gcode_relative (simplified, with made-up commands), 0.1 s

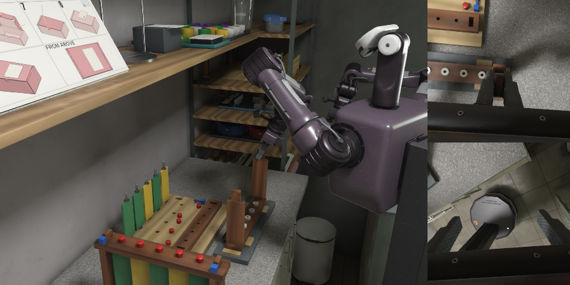R 439 -345 233, 5 29 -95, 11 -95 -29, 110. L 484 40 233, 37 22 -90, 51 -86 0, 12. Base. Camera -476 1026 828, 73 -58 -37, -62 -78 0

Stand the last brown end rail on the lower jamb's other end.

T1 G91 G1 X0.4 Y0.0 Z-0.1
T2 G91 G1 X0.4 Y0.0 Z-0.2 A0.0 B0.0 C0.0 S0.0
